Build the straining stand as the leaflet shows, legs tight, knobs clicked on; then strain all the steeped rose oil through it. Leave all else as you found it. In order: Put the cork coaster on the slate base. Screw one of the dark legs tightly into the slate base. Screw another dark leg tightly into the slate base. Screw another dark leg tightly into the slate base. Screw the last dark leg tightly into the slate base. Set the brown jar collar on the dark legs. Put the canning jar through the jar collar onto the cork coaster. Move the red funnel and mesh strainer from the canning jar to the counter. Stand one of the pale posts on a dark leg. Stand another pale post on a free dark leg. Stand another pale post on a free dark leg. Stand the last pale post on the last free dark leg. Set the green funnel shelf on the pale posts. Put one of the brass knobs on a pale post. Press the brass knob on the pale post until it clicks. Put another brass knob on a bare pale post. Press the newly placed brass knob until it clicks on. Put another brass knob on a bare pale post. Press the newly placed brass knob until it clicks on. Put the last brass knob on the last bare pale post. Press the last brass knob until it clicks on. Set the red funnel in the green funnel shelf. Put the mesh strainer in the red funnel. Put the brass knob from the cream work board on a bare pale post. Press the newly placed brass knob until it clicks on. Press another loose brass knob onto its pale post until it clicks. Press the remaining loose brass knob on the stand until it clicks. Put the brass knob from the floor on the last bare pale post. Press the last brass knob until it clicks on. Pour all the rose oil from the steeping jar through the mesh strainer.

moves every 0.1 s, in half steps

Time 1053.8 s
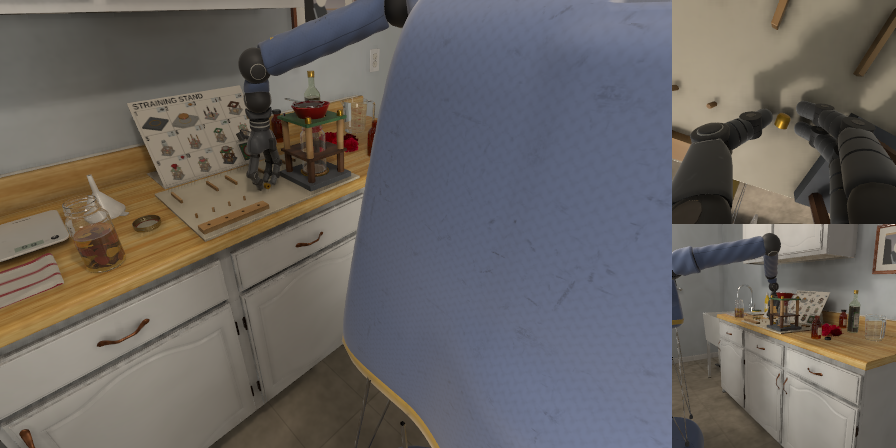C531 R433622513494600506542497591030t500473677i515525678m485526678e541498518

R501508496
R500510497
R500496497
hold
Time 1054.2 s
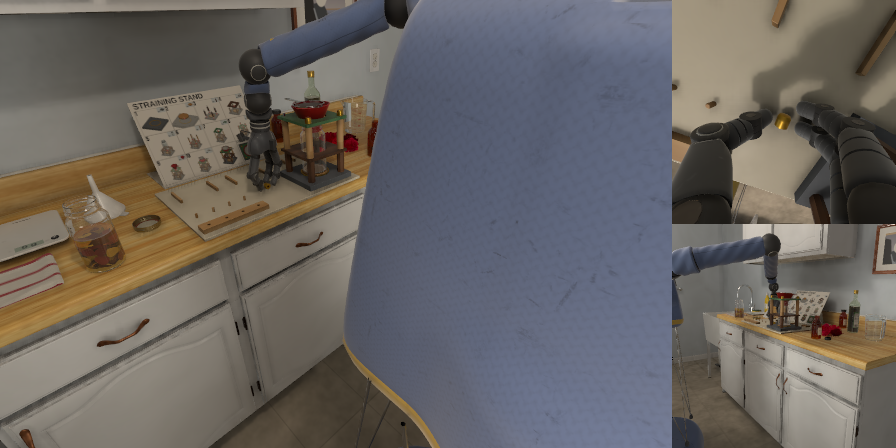C531 R433622512494600506542497591030t500473676i515525678m485526678e541498518

hold
hold
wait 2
Rt500505500i500495500m500495500
hold
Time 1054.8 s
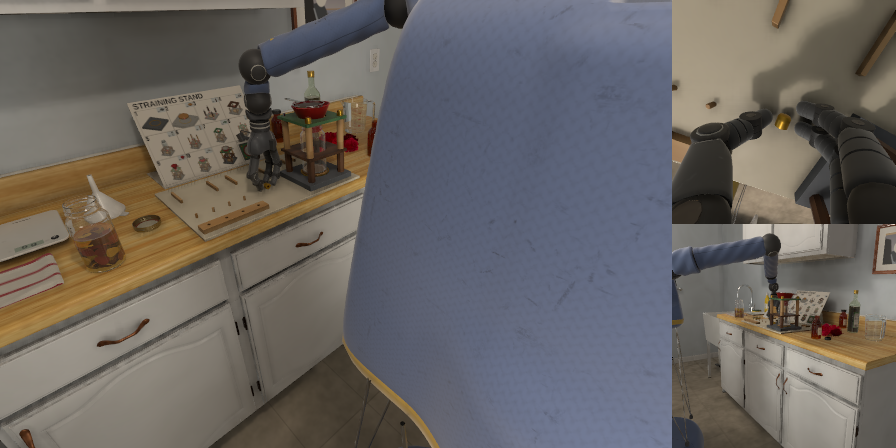C531 R433623512494600506542497591029t500474676i515525678m485525678e541498518

Rm500495500
Rt500505500i500495500m500495500
Rt500504500i500495500m500495500
Rt500505500m500495500
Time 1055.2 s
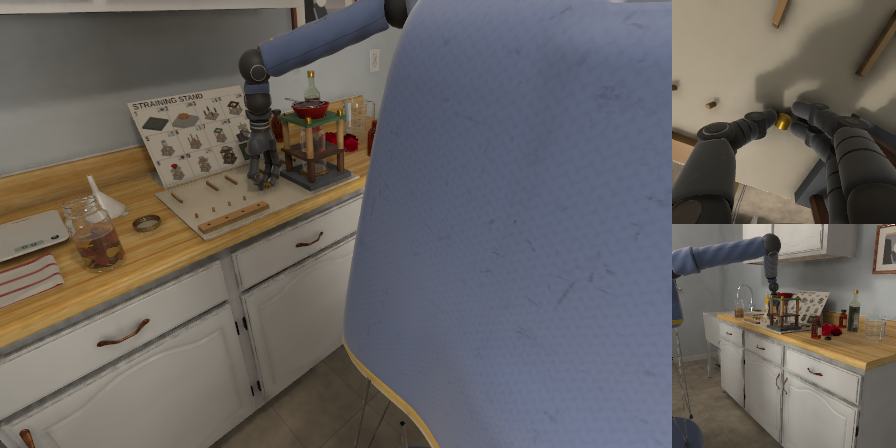C531 R433623513494600506542497591018t500479676i515519678m485520678e541498518

Rt500505500i500495500m500495500
Rt500499500i500495500m500499500
Rt500499500i500495500
Ri500495500m500500499
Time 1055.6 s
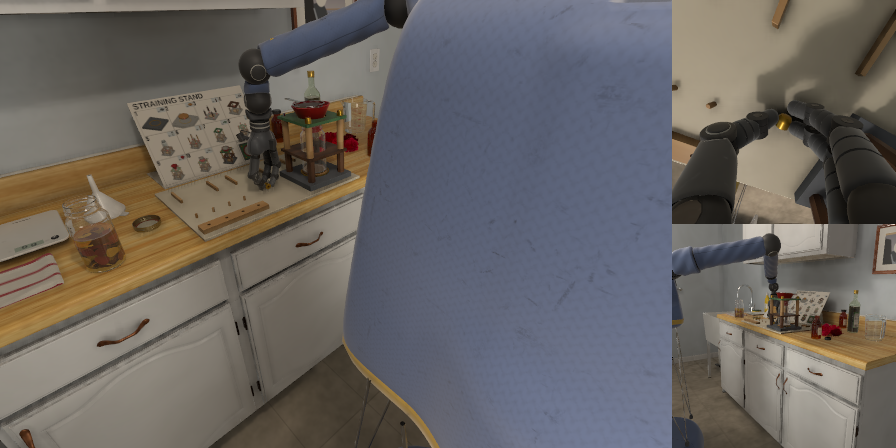C531 R433623513494600506542497591012t500481677i515513678m485517679e541498518

Ri500495500
Ri500495500
Rt500503499i500500499m500498499
Rt500505498i500499499m500496499
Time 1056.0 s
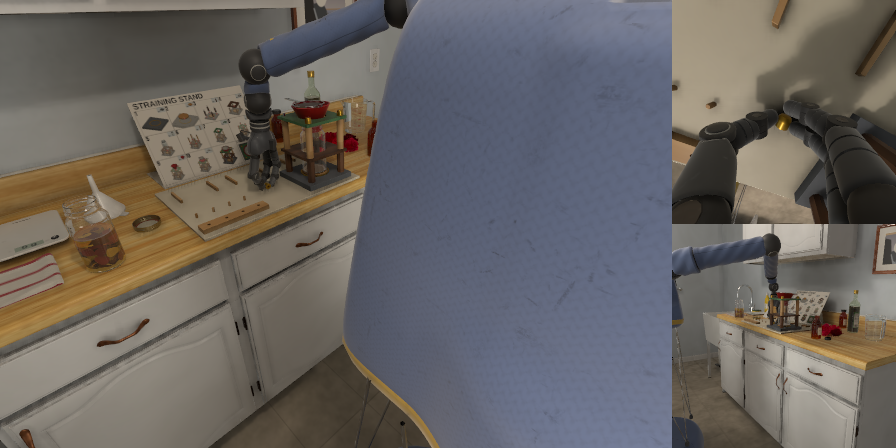C531 R433623512494600506542497591009t500481677i515508678m485518678e541498518

Rt500506498i500499499m500495499
Ri500498499
Rm500494498
hold
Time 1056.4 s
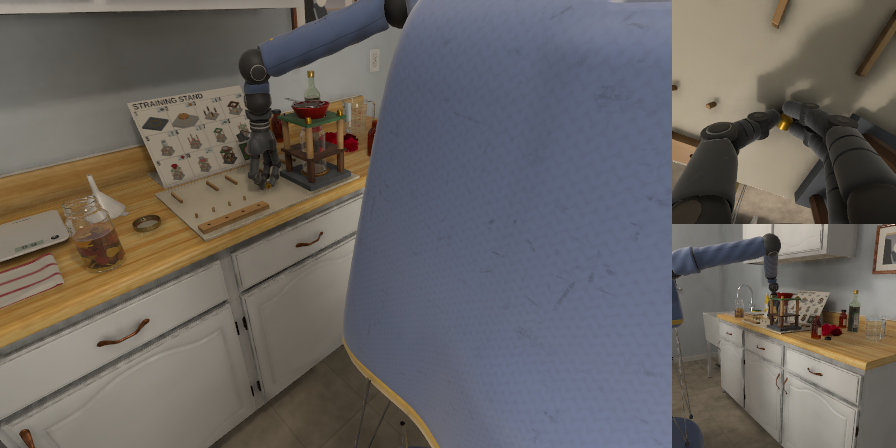C531 R433623512494600506542497591006t500483676i515507677m485518678e541498518

Rm500493498
hold
R500494497
R500478497505500504500
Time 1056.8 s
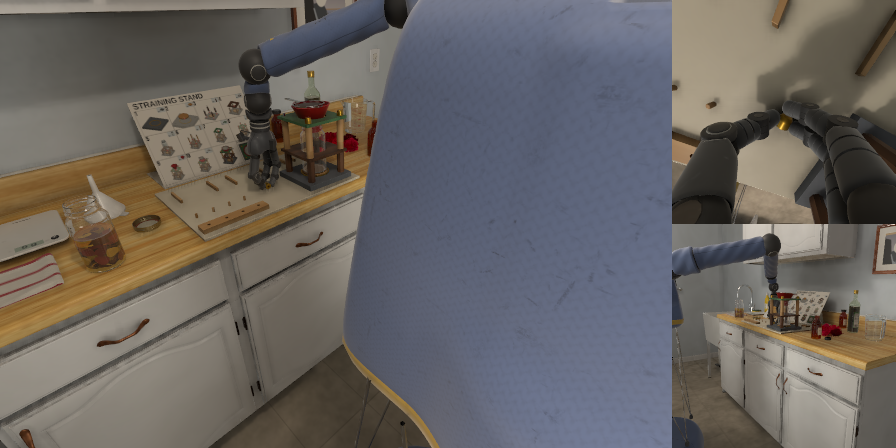C531 R433622513494600506542497591006t500483676i515507676m485517678e541498518

R501460496510500510500
R504448491522500527500
R506452485536500542500e585476517
R510470477542500547500e573482513
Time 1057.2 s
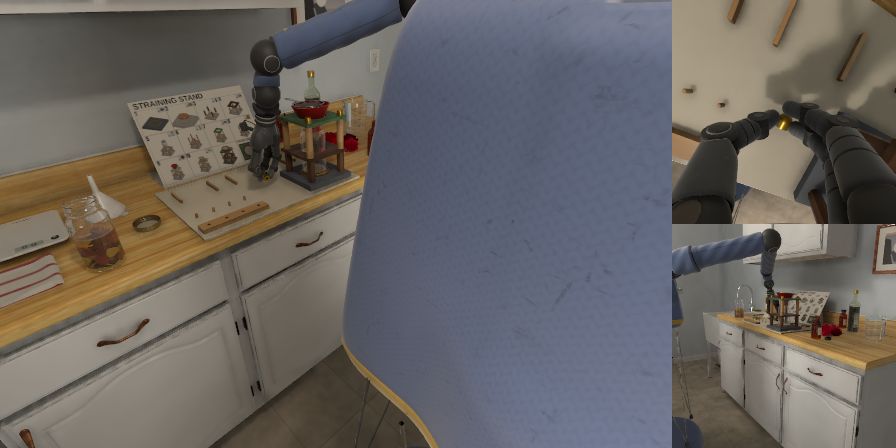C531 R434614512477595520543491590006t500483676i515507676m485517678e552493520

R506490472542500547500e549504512
R503508472541502546500e531530516
R504520478542502544500e516550519
R508528483541500541500e507568520
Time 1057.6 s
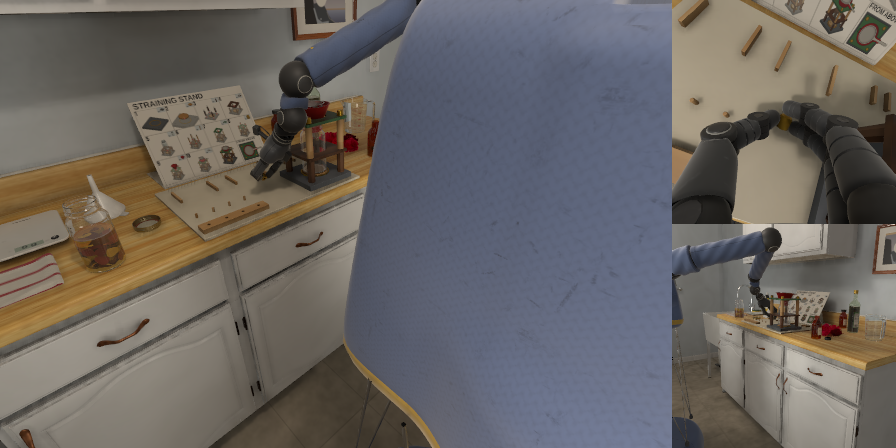C531 R434614508449573546548480585006t500483676i515507676m485517678e558496522

R510528490535500536500e514572521
R511526498530500530500
R509522504526500525500e531564518
R508520506523500520500e512526507
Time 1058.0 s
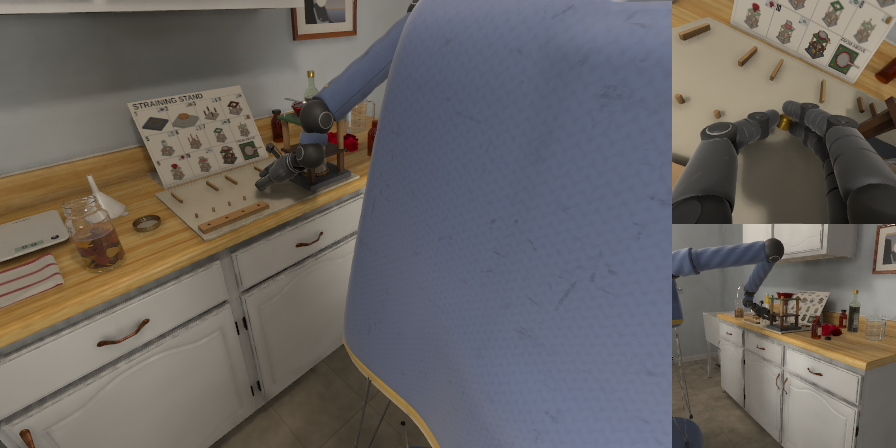C531 R435619508436549559553473580006t500483676i515507676m485517678e560509526

R508514509518500516500e470466487
R504504505511500508500e459446481
hold
hold
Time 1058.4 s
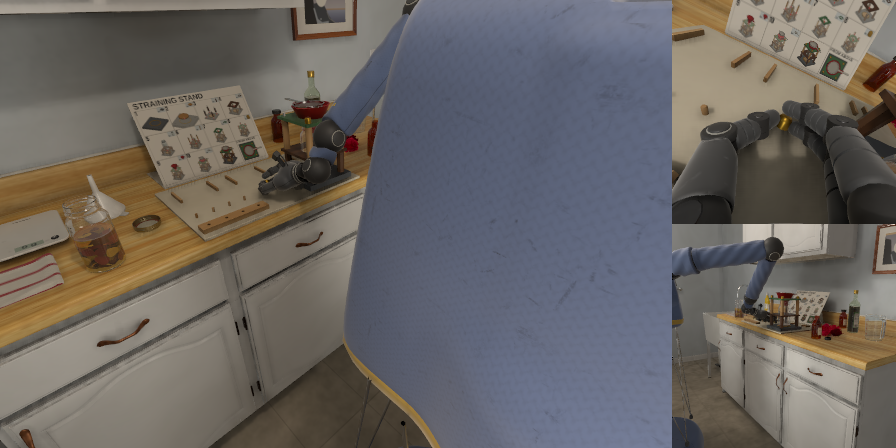C531 R436621510433539563556470577006t500483676i515507676m485517678e556505524

hold
hold
hold
hold
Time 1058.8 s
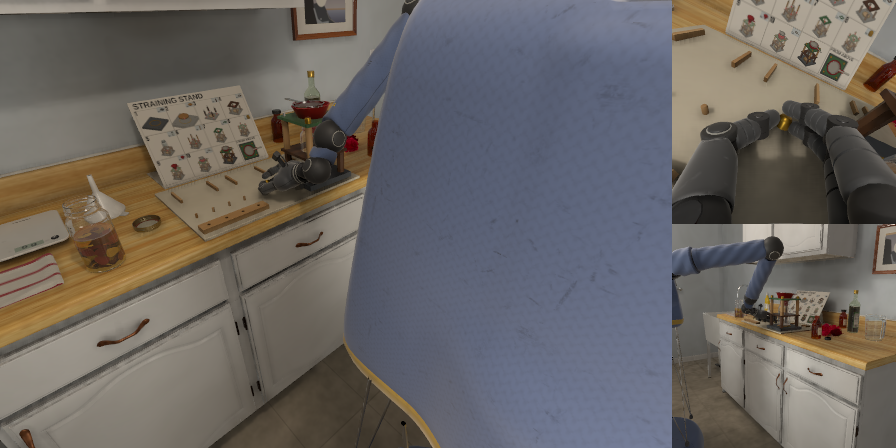C531 R436621510433539563556470578006t500483676i515507676m485517678e556505524

R496496495
hold
hold
hold
R500498497
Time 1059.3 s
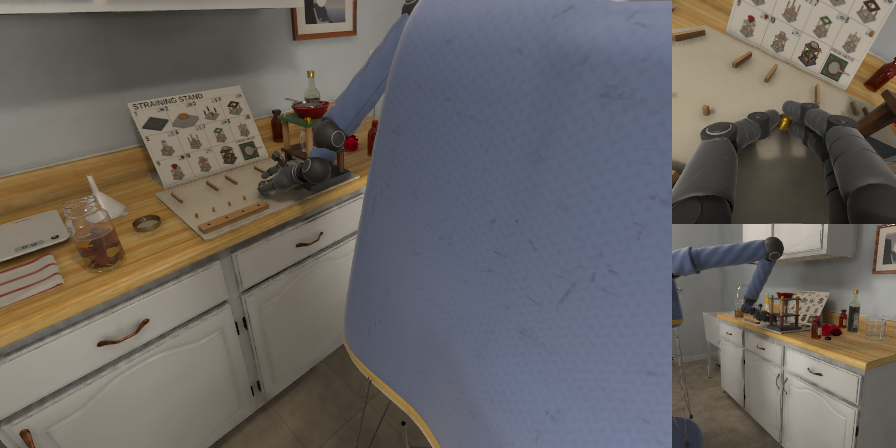C531 R436621510433539563556470578006t500483676i515507676m485517678e556505524

R500500497
R500502497
R499502494t500503499i500499500m500493497
R501504496
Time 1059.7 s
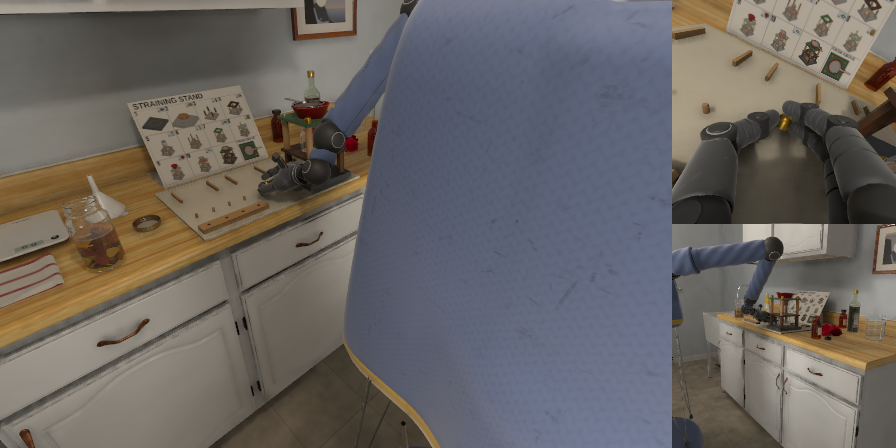C531 R436622510433539563556470578006t500483676i515507676m485517678e555505524

R500506497
R500508497
R500508497
R500496497
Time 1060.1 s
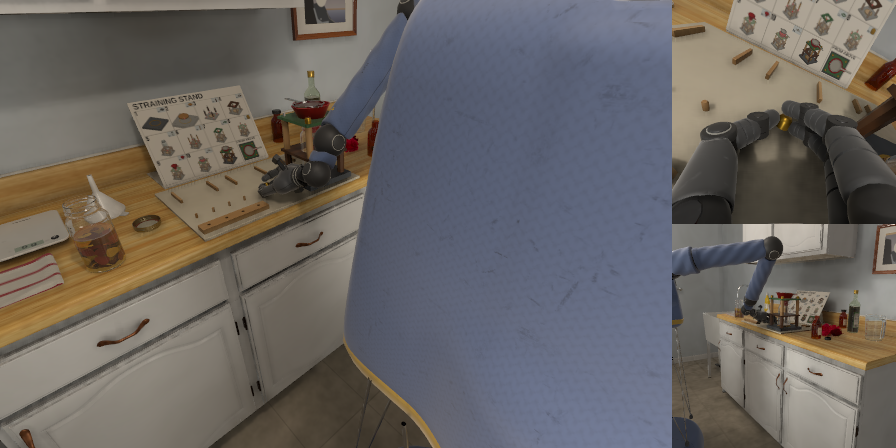C531 R436623510433538563556470577006t500483676i515506676m485517678e552504523

hold
hold
hold
hold
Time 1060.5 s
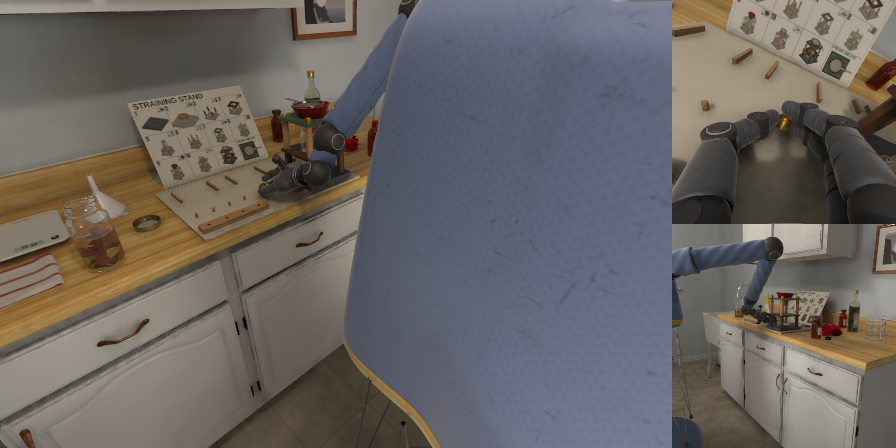C531 R436623510433539563555470578006t500483676i515506676m485516677e553505523

hold
Rt500502500m500497499
Rt500499500m500499500
Rt500499500i500502500m500502500
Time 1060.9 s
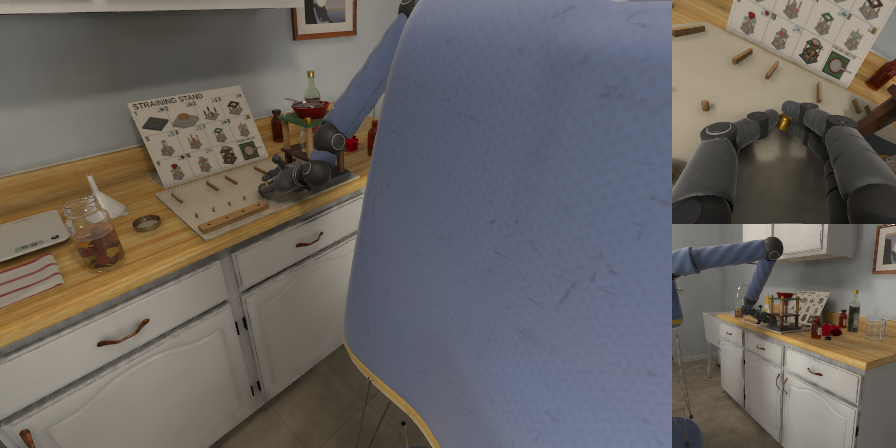C531 R436623510433539563556470578007t500482677i515506676m485517678e553504523

Rt500497499i500503500m500503500
Rt500497500i500505500m500504500
Rt500492500i500513501m500508500
Rt500490500i500519501m500512500
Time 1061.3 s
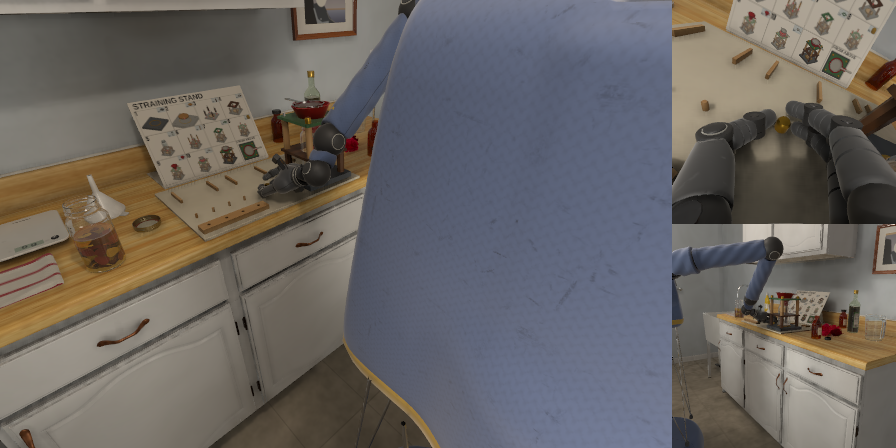C531 R436623510433539563556470578019t500476676i515514677m485522678e553505523

Rt500492500m500508500
Ri500511501m500504500
Rt500496501
Rt500496501
Rt500495501
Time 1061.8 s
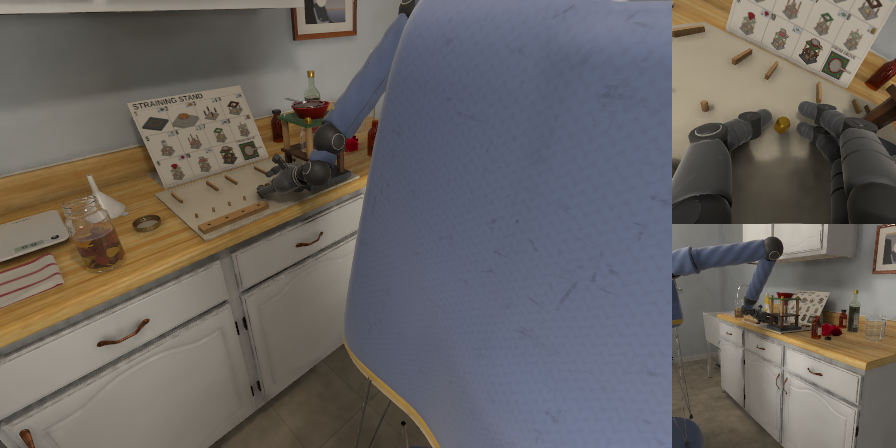C531 R436623510433539563556470578033t500472676i515528678m485529678e554504523

R498496496
Rt500494501
R500488497
R500470497
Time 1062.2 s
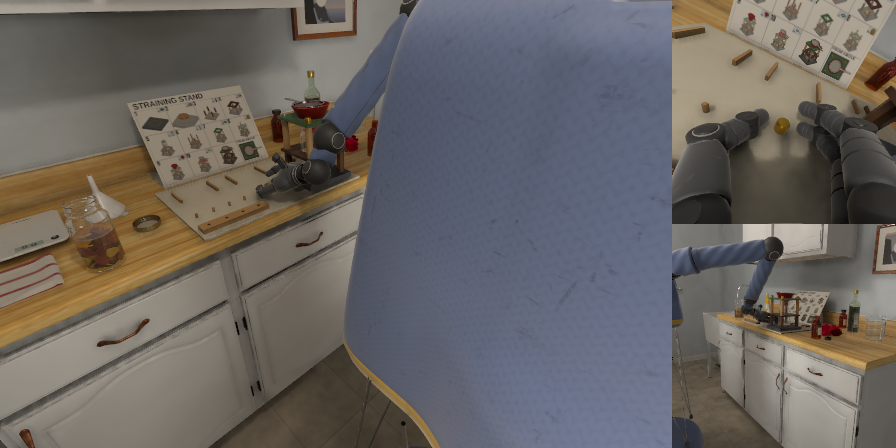C531 R436621510433539563556470578038t500468677i515528678m485529678e554505524

R500458497t500499500
R501456496t500502500
R501466496t500503500
R498480496
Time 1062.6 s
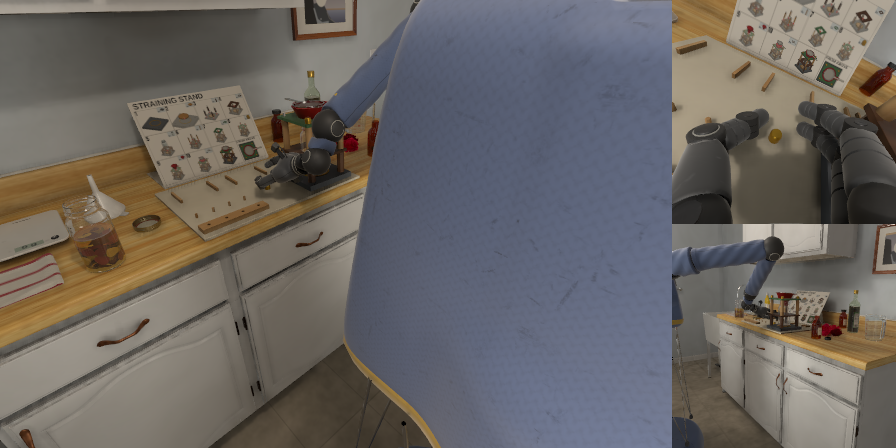C531 R436614510433539563555470578037t500469677i515528678m485529678e561506525

hold
hold
hold
hold
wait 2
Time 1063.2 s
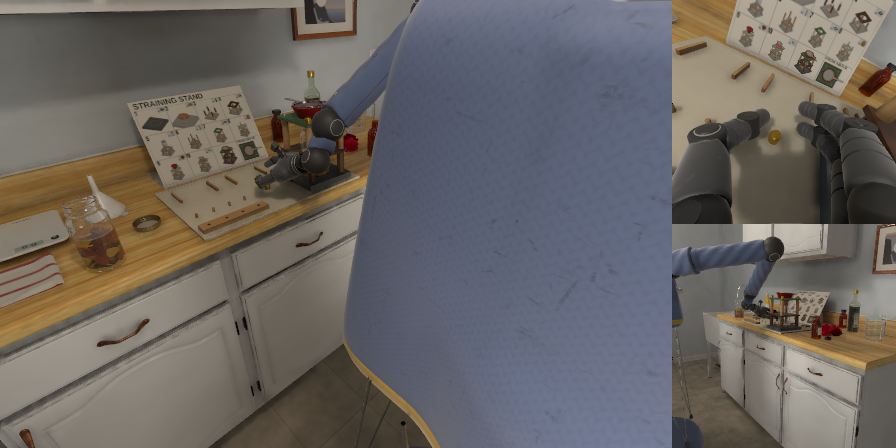C531 R436614510433539563556470578036t500470677i515528678m485529678e562506526

R499502492494502495500t500502500i500499500
R500506490487504490500t500505499i500497500m500497500
R505508494487504488500t500501500i500499500m500500501e505536506
R503504492485504486500t500504499i500497500m500497500e478492496
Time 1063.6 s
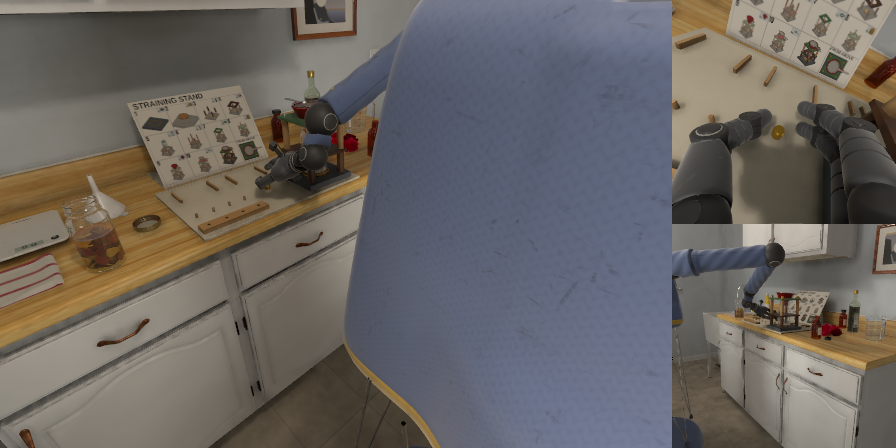C531 R436616509436547561555473579031t500473676i515526678m485527678e564513527

R499498492475508476500t500500501i500499500m500500501e466470489
R496494495464512465500t500503499i500498499m500497499
R494486501456514459500t500499500i500501500m500499500e468446483
R492480507454514458500i500501500e475446484
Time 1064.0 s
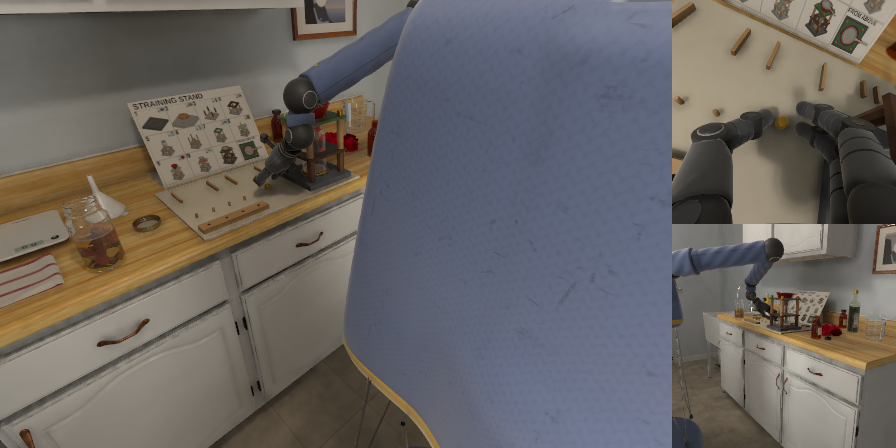C531 R436616509452571551555480581028t500474676i515525677m485526678e557505524

R488474509453514459500i500501501
R488478509451514458500
R487484508451514458500
R489494504456512462500e435478476
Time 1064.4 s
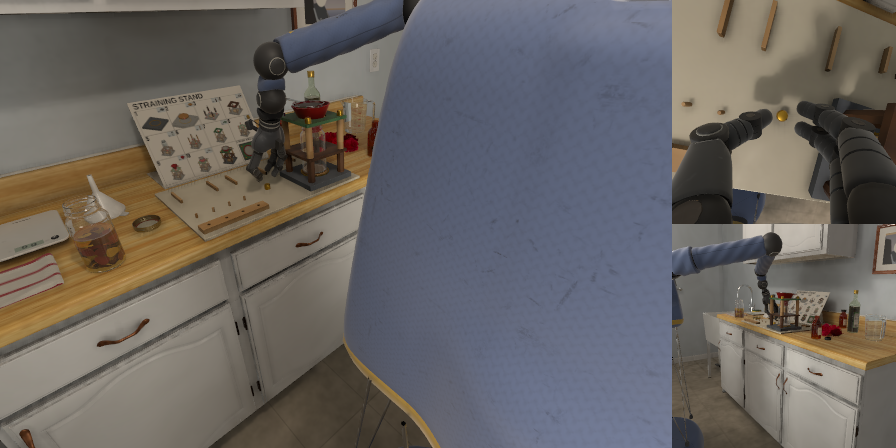C531 R435613510480595526559490580030t500473676i515526678m485526678e550499521

R490504503463510470500e435476473
R494508501472508477500e447492480
R498510499480506483500e460512490
R500506500489502492500
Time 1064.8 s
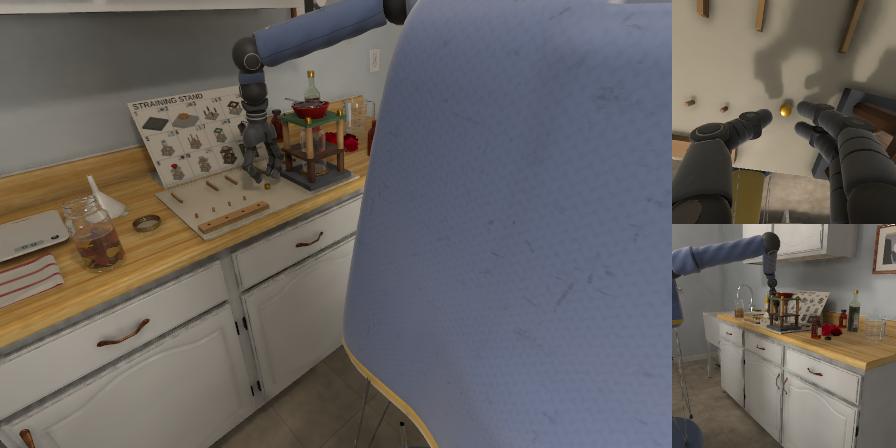C531 R435615510499600506562496578030t500473676i515526678m485526678e539496517

R500502500
hold
hold
hold
